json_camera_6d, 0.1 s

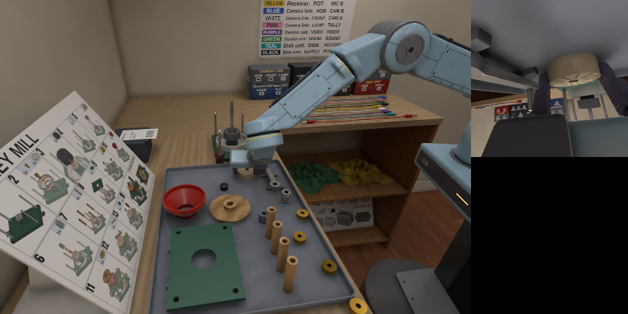R 63 39 786, -1 47 88, -100 -1 0, 57. Camera 451, 0 -86 -50
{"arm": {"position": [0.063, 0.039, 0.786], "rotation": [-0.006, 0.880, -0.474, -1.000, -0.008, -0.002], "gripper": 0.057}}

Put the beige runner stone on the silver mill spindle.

{"arm": {"position": [0.063, 0.029, 0.780], "rotation": [-0.007, 0.880, -0.474, -1.000, -0.009, -0.003], "gripper": 0.054}}
